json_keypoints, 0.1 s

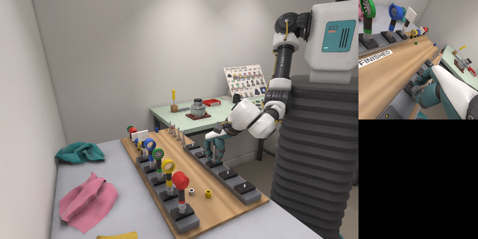R 466 -308 62, 1 0 -100, -27 -96 0, 14, tips 14 30 124, 24 59 126, 6 59 125, -10 42 56, -22 42 51. Base. Camera 1088 -24 459, -77 -54 -34, -56 83 -4
{"arm": {"points": [465.6, -308.8, 182.3, 470.8, -292.2, 62.4, 461.7, -324.6, 62.2], "thumb": [14.0, 30.4, 124.0], "index": [24.1, 59.2, 125.5], "middle": [6.3, 58.8, 125.0], "ring": [-10.5, 42.3, 56.0], "little": [-22.1, 41.7, 51.1]}, "base": [0.0, 0.0, 0.000]}

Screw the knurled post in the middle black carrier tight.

{"arm": {"points": [467.4, -308.6, 182.5, 472.0, -299.6, 62.5, 462.1, -317.0, 62.5], "thumb": [18.4, 44.7, 119.9], "index": [22.6, 51.5, 122.8], "middle": [6.0, 52.3, 122.2], "ring": [-10.8, 42.6, 55.7], "little": [-21.7, 41.7, 51.1]}, "base": [0.2, -0.1, 0.000]}
